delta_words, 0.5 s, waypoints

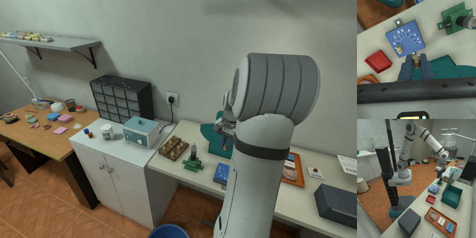R 202 514 540, 0 100 -1, -74 1 67, 14. Base. Camera 692, 0 56 83, 100 0 0

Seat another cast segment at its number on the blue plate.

R right 48 down 95 near 40 cw 2 close 5
